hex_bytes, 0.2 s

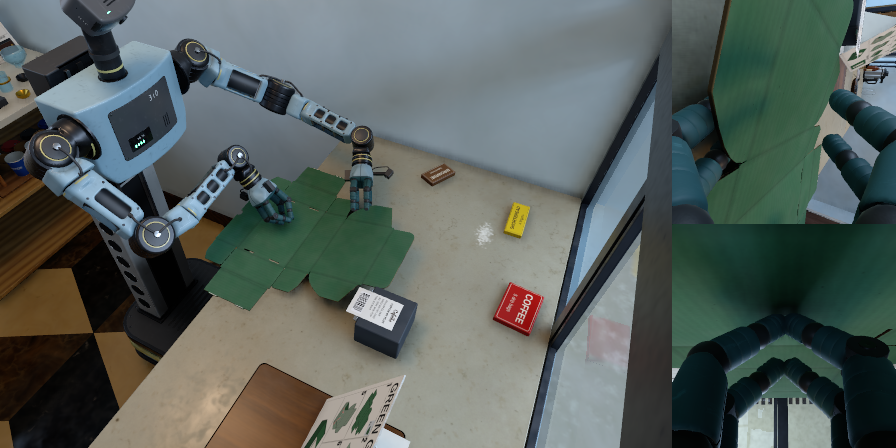R -144 995 947, 60 74 -31, 45 0 89, 0, tips 18 -4 130, 19 7 130, -19 6 130, -19 -6 131. L 73 966 951, -4 43 -90, -12 -90 -42, 59, tips 19 38 131, 19 -38 131, -19 -41 131, -19 38 131. Base. Camera 1024, 0 73 68, 100 0 0

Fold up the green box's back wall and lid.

8077FF806800800800FFF80384C7D280078B7B880077F7B88008817B87A489C78A7348EC9C077380080080080080080080080C801800800800800800800
